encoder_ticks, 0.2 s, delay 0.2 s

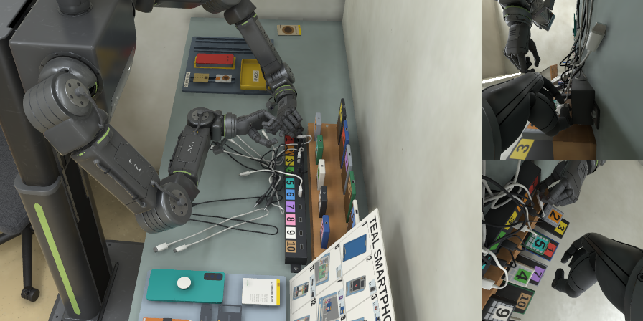R joints 35 9 -87 98 -54 -81 12, 484 55 140, 85 -51 -14, 53 83 17, 5, tips 15 27 91, 15 52 92, 5 36 62, -9 34 55, -18 33 50. L joints 70 44 -127 67 -145 -57 162, 532 176 42, 65 -56 -51, 40 83 -40, 1, tips 15 -29 90, 15 -49 91, 6 -36 56, -8 -34 50, -18 -34 46. Torso joints 791. Base. Camera 492 -991 1109, -7 70 -71, 99 11 0
2443,2151,1063,3162,1428,1124,2183,5,15,27,91,15,52,92,5,36,62,-9,34,55,-18,33,50,2842,2547,609,2812,401,1394,3896,1,15,-29,90,15,-49,91,6,-36,56,-8,-34,50,-18,-34,46,791,0,0,2048

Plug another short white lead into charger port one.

2443,2151,1063,3162,1428,1124,2183,5,15,27,90,15,52,92,5,36,62,-9,34,55,-18,33,51,2814,2614,661,2936,485,1515,3795,1,14,-33,91,15,-45,92,5,-36,62,-8,-33,55,-18,-33,50,791,0,0,2048
